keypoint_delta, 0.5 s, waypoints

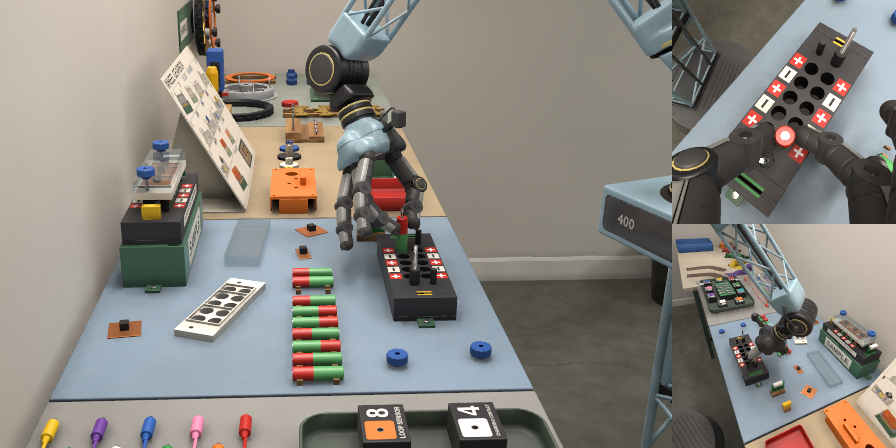R 107 467 1275, 37 78 -50, -81 2 -58, 15, tips 0 -20 176, 30 95 176, 0 19 178, -30 95 176. Camera 558, 0 35 94, 100 0 0

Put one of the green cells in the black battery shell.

R500500500503500503496500498t500497500i500501500m500502500r500501500
